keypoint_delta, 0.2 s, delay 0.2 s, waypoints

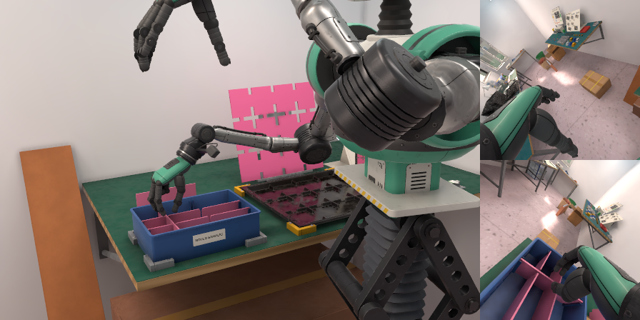R -204 480 1178, -7 100 -3, -87 -7 -49, 19, tips 15 29 124, 23 63 126, 6 63 125, -10 42 58, -22 41 53. L -83 58 721, 0 100 -1, 98 0 19, 96, tips 15 12 123, 21 -106 124, 4 -106 125, -13 -107 122, -28 -104 102. Base. Camera 592, -1 29 96, 100 3 0

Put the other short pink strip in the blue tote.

R490476555523501495485501524t500494500i500507500m501508500r500498505l500499505 L500500499500500503500501503 B500500501
